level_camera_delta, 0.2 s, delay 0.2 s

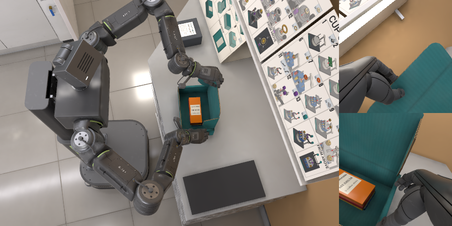R 103 1451 451, -2 93 38, 100 1 2, 75, tips 14 -5 105, 18 83 105, 4 82 105, -11 83 102, -23 83 88. L 186 1266 596, 46 89 -8, -87 47 16, 1, tips 13 -30 104, 18 -45 106, 4 -43 104, -11 -40 102, -24 -42 92. Base. Camera 1534, -1 94 35, 100 1 0

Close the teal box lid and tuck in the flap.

R499508501500501498498t498502500i499498501m500501500r500500500l500500500 L495502500498500492499t503472486i498519492m500504497r500501500l500501500 B500500500
